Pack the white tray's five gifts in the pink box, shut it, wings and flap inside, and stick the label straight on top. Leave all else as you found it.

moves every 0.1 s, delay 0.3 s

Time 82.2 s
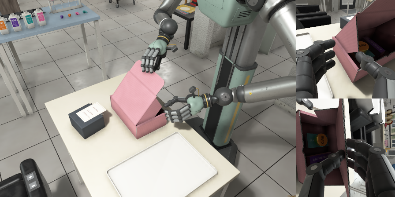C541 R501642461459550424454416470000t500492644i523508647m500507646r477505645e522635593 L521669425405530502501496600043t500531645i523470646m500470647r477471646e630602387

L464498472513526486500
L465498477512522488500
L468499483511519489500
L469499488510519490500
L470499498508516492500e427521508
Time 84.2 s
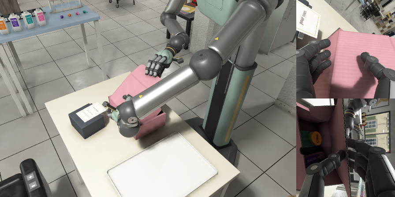C541 R505651463445521419481402488000t500492644i523508647m500507646r477505646e533639596 L469673440476536590563435543058t500539645i523463646m500463646r477463646e545600404

R494518497493503512500
R492517496495503510500 Lr500507501
R490514495496503508500t500520489i500481491r500491496 Lr500510501
R489510495498502505500t500513494i500491497m500492497r500492497 Lr500512500
R492504497t500502499i500499500m500499500r500497499 Lr500515500
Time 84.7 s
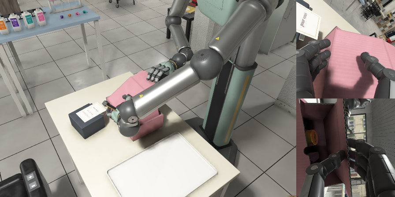C541 R505660463440495420504400504000t500493643i523509647m500508646r477506646e540643592 L468673440475536590564437543058t500539645i523463646m500463646r477455646e545599404

R494500499501501498500t500500499i500502501m500501500r500498499 Lr500515500
R496501500503501495500t500500499i500503501r500498499 Lr500515500
R496503499504501494500t500500499i500503501m500501500r500498499 Lr500515499
R495505498506500492500i500503500r500498499e492497501 Lr500515499
R494506498507500490500t500497499i500505500m500504500r500500499e490497502
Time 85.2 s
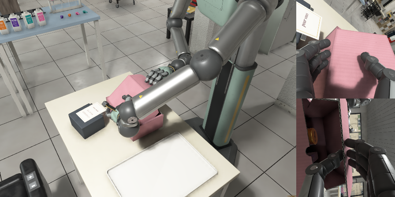C541 R503663462439491421508400506001t500491644i523508646m500509646r477510647e542644589 L467673440475536590564437543058t500539645i523463646m500463646r477459647e545599404

R494506498508500488500t500492500i500508500m500509500r500506499e491497502 L505502505500500499500r500516498
R495506498509500486500t500486500i500510500m500514500r500509499 L506502506499500500500r500517498
R496505498510500484500t500484500i500510500r500508499 L507502506499500502500r500517498
R496505498511499483500t500488500m500506500r500505499 L507502506498500503500
R497504499511499483500t500497501 L507502506497501503500r500517498
